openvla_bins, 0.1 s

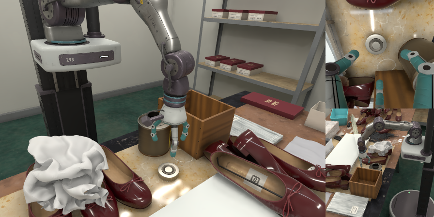R 23 99 587, -6 89 45, -12 -45 88, 82, tips 0 -48 123, 41 24 124, -42 24 123. Camera 455, 5 -90 -44

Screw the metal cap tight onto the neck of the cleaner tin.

128 133 131 128 128 128 175 128 128 128 128 128 128 128 128 128
